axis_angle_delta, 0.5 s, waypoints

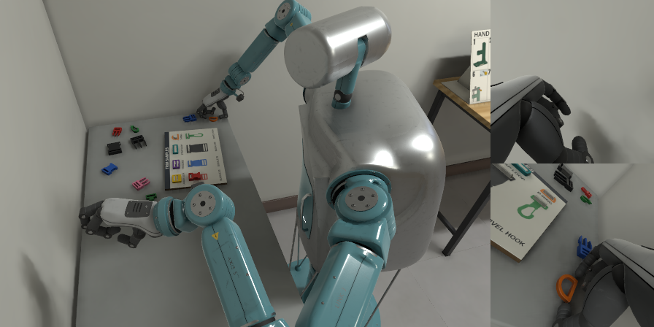R 433 -540 -4, 0 0 -100, 100 3 0, 29, tips 16 17 107, 16 77 108, 6 43 74. L 569 261 303, 57 0 -82, -82 0 -57, 23, tips 17 -20 106, 17 -73 107, 7 -43 74. Base. Camera 328 660 852, -2 -74 -67, -100 0 2

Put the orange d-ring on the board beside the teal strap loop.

right position: 0.0 0.0 -0.1; rotation: -0.59 0.37 0.71 0.1; gripper: 1.8; thumb: 0.1 0.6 0.0; index: 0.1 -1.0 0.0; middle: 0.0 0.0 0.0
left position: 0.0 0.0 0.0; gripper: 2.3; thumb: 0.0 0.0 0.0; index: 0.0 0.0 0.0; middle: 0.0 0.0 0.0
base: 0.0 0.0 0.0
